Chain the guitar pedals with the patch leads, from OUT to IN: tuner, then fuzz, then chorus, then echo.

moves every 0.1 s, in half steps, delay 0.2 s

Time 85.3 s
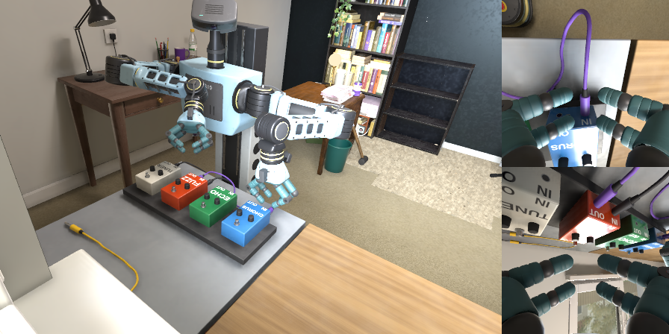C530 R455613458500560420600500499024t519480609i519520609m481520609r481481609e384576531 L517628426508599491580488442024t519520609i519480609m481480609r481520609e567592481

L498416504
hold
L500480502
hold
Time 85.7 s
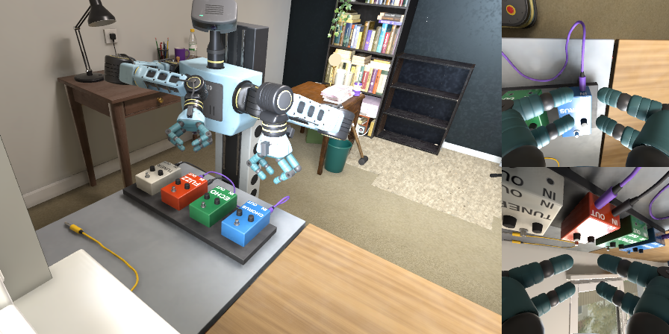C530 R455613458499560420600500499024t519480609i519520609m481520609r481481609e384575531 L517613426508599492580488442023t519520609i519480609m481480609r481520609e564591477

hold
hold
B500499500
B503492502
B509480506
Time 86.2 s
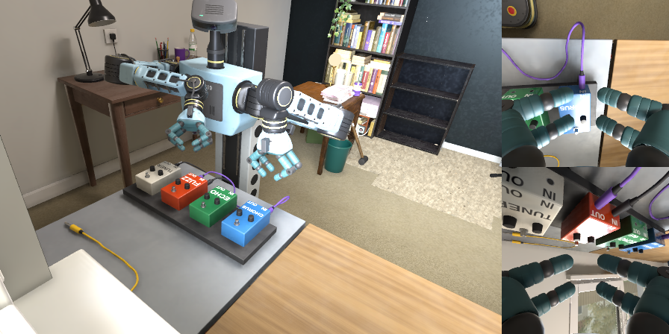C530 R455613458499560420600500499024t519480609i519520609m481520609r481481609e384575531 L517612426508599492580488442023t519520609i519480609m481480609r481520609e564590476

B515467510
B520456513
B523447516
B525443518
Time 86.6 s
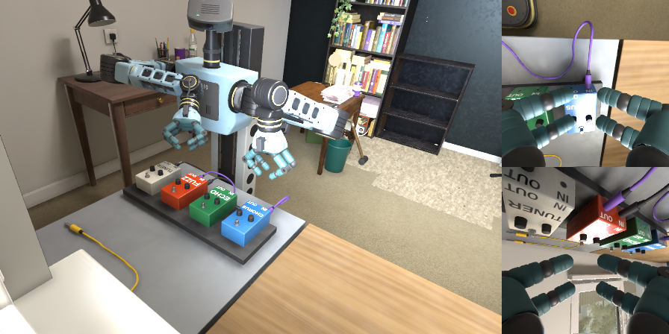C530 R447613461501560420600500501024t519480609i519520609m481520609r481481609e372575532 L510612429508599492581488443023t519520609i519480609m481480609r481520609e553590481

B525442518
L502500502 B524446516
R502500502 B521452514
B517461511
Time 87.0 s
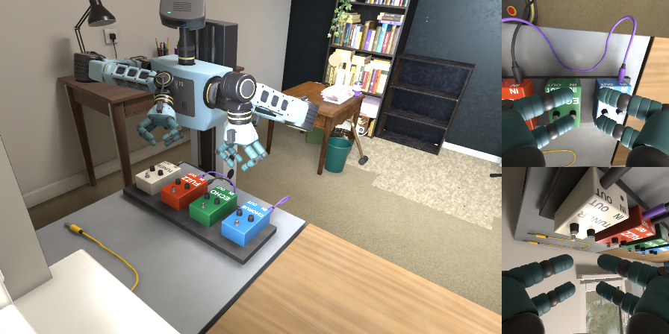C530 R427613466505560420600500506024t519480609i519520609m481520609r481481609e349575533 L491612438509599492584488447023t519520609i519480609m481480609r481520609e532590492

B512472508
B506486505
B506495509
B514497521
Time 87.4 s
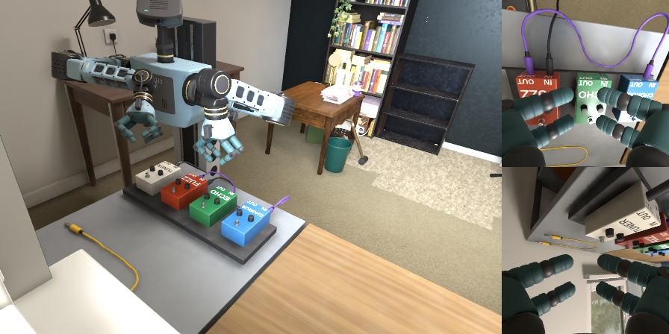C530 R414613468507560420600500509024t519480609i519520609m481520609r481481609e337575533 L479612442510599493586488450023t519520609i519480609m481480609r481520609e521591497

B523494534
B526493537
B519494527
hold
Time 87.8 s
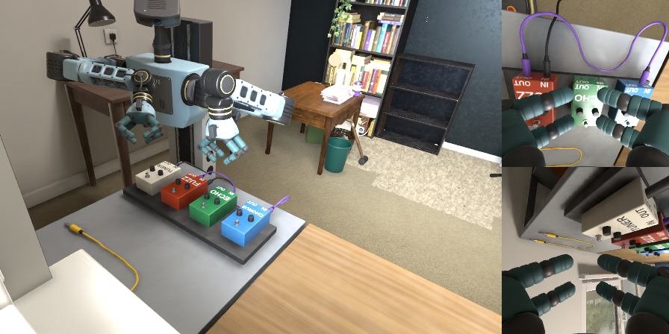C530 R418613463513560421599500516023t519480609i519520609m481520609r481481609e335575521 L484612442510599493589489456023t519520609i519480609m481480609r481520609e521590500

hold
hold
hold
hold
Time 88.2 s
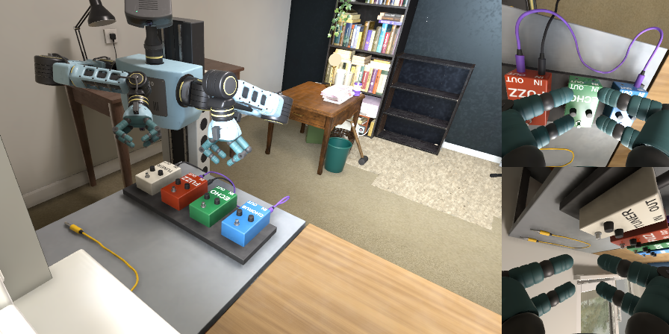C530 R419612462515560421598500519023t519480609i519520609m481520609r481481609e335575518 L486612442510599493590488459023t519520609i519480609m481480609r481520609e521591501

hold
hold
hold
R483498511 L470494489496510499500
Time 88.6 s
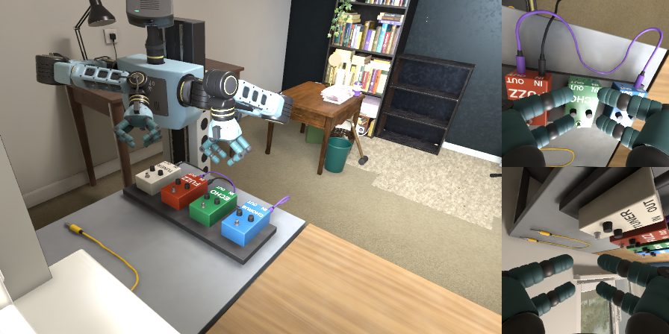C530 R418613461515560422598500519023t519480609i519520609m481520609r481481609e334575518 L485612442510599494590488459023t519520609i519480609m481480609r481520609e521590500

R468500517 L436490476490522500500
R447500527 L400486462478538499500
R435500533 L381486456465550501500
R435498533 L375488454455558500500
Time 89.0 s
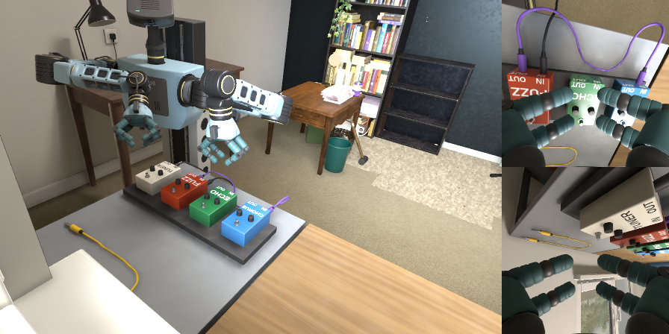C530 R416613463515560421598500519023t519480609i519520609m481520609r481481609e331576519 L480612440510599490588487454023t519520609i519480609m481480609r481520609e519589496

R445498529 L375492454451562501500
R463498521 L373494454453566500500
L371496451458570497500
L366498448467574491500
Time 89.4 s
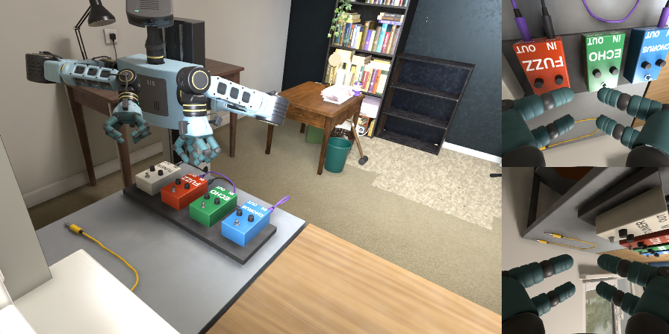C530 R406613467516560421598500519023t519480609i519520609m481520609r481481609e322576523 L461610431504594467570474434023t519520609i519480609m481480609r481520609e515588490

L363500443477578485500
L357506442484578480500
L357514442491578477500
L361526443503576476500
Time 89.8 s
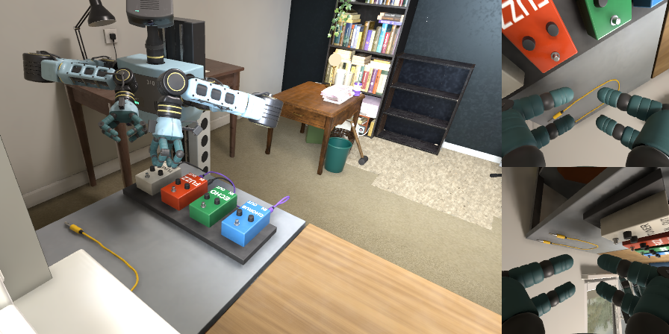C530 R405613468515560421598500519023t519480609i519520609m481520609r481481609e321576524 L440610422492588453539459418023t519520609i519480609m481480609r481520609e506587480

L371538445516572473500
L382556450529568470500
L391570454537564469500
L401588458541560470500
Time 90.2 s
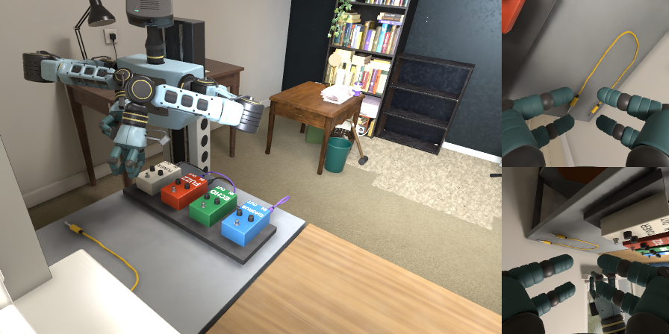C530 R405613468515560422598500519023t519480609i519520609m481520609r481481609e321576523 L419614413487591460498460409023t519520609i519480609m481480609r481520609e489587468

L408602462540556474500
L421602466529546480500
L434590473517534487500
L458562485508522493500
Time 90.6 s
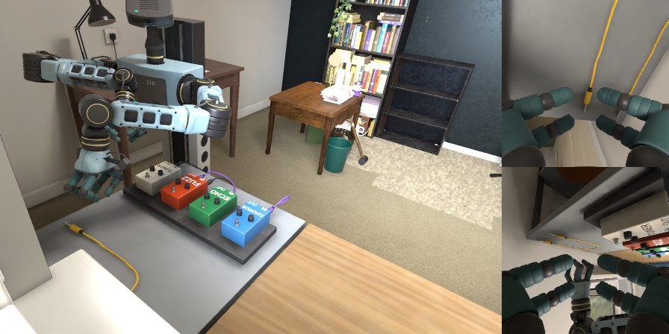C530 R405613468515560422598500519023t519480609i519520609m481520609r481481609e321576523 L404628407493599485463484408023t519520609i519480609m481480609r481520609e464588461

hold
hold
L498504502
hold
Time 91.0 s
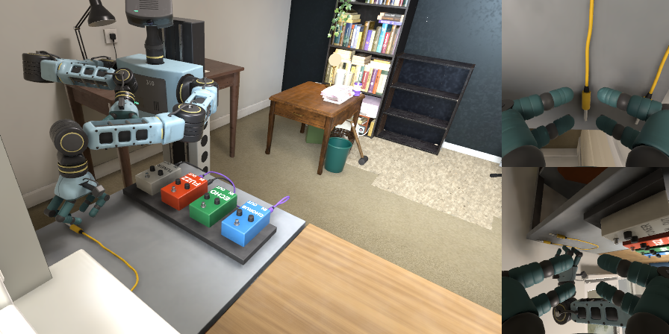C530 R405613468515560422598500519023t519480609i519520609m481520609r481481609e321576523 L397638404495600492452491413023t519520609i519480609m481480609r481520609e455591461

hold
L500498502
hold
L498506502
L496520499
L495538497
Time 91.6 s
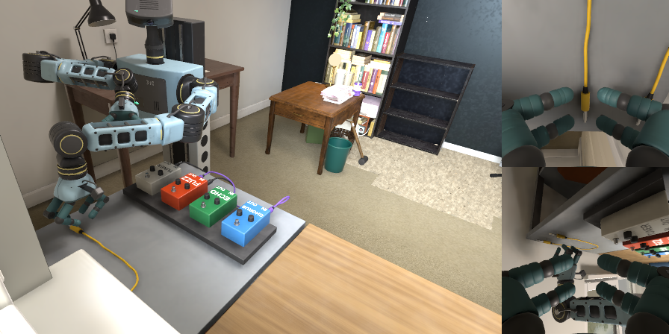C530 R405613468515560422598500519023t519480609i519520609m481520609r481481609e321576523 L397638404495600491452490413023t519520609i519480609m481480609r481520609e455591461

L495550495
L497554497
L498552500
L500538502t500495500i500505500m500505500r500495500
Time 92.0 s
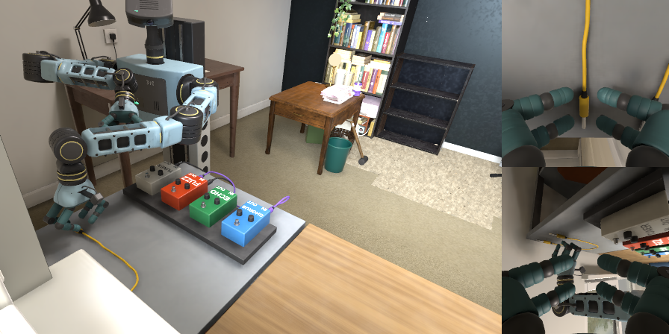C530 R405613468515560422598500519023t519480609i519520609m481520609r481481609e321576523 L396644403495600492452490413023t519520609i519480609m481480609r481520609e454594461

hold
L500508502t500495500i500505500m500505500r500495500
L500506502t500495500i500504501m500504501r500495501
L500506500t500495500i500504501m500504501r500495500
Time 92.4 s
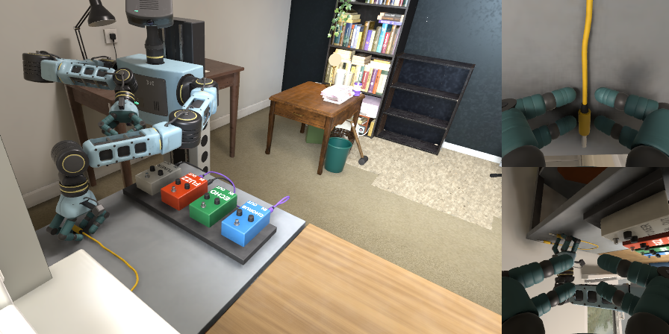C530 R405613468515560421598500519023t519480609i519520609m481520609r481481609e321576523 L396649403495600492452490413015t519515609i519484608m481484608r481516609e454596461

L500506500t500495500i500504501m500504501r500495500
Lt500495500i500504501m500498501r500501500
Lt500495500i500504501r500501499
L500500502t500495500i500504501
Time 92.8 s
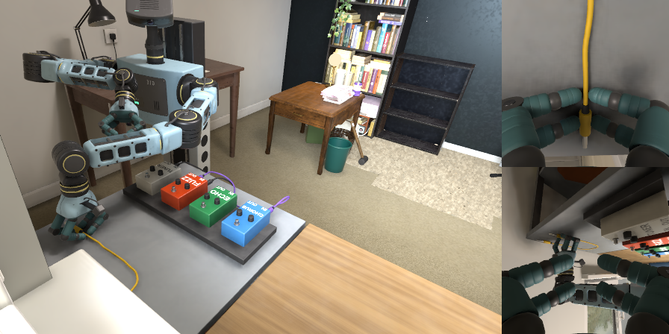C530 R405613468515560421598500519023t519480609i519520609m481520609r481481609e321576523 L396649403495600491452490413004t519509609i519490608m481487608r481513610e453596461

L500494502t500499499i500500501m500500501r500498499
L500484502t500494495i500509494m500509495r500489494
L500470502500500502500t500489489i500516486m500517487r500482486
L499454504t500485486i500520480m500521482r500479481
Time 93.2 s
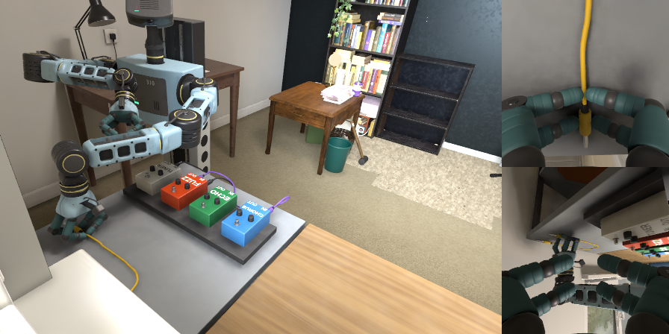C530 R405613468515560422598500519023t519480609i519520609m481520609r481481609e321576523 L396649403495600491452490413001t519508610i519490609m481486608r481513609e453596461

L501444504
L501448504i500519482m500519483
hold
L500482502t500488489i500518484
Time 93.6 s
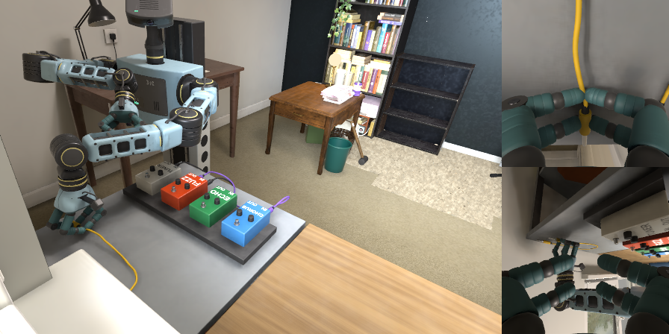C530 R405613468515560422598500519023t519480609i519520609m481520609r481481609e321576523 L396643403495599491452490413000t519505608i519493607m481489607r481511608e454593461

hold
hold
hold
L500470502
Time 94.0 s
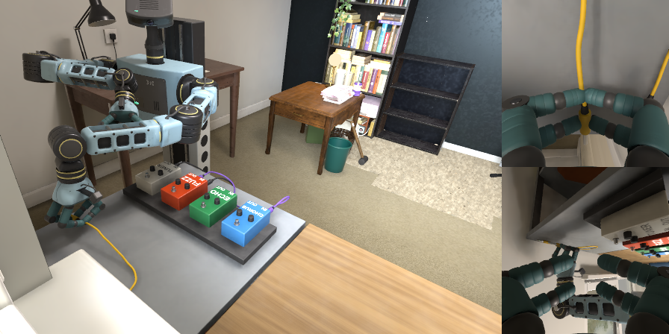C530 R405613468515560422598500519023t519480609i519520609m481520609r481481609e321576523 L396640403495599491452490413000t519505608i519494607m481489607r481511608e454592461

L500442502
L499402504
L499376504
L499366504
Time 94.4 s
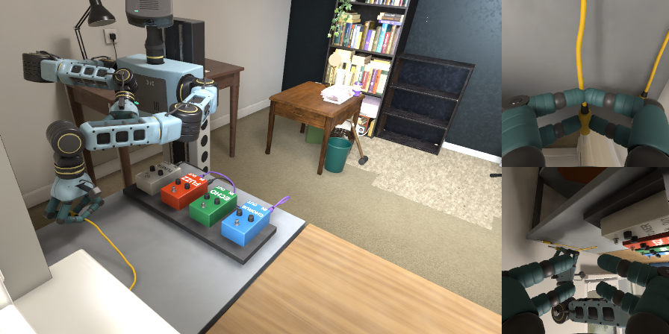C530 R405613468515560422598500519023t519480609i519520609m481520609r481481609e321576523 L396633403494599491452490413000t519505608i519494607m481489607r481511608e453589461

L499376504
L499412506
hold
hold
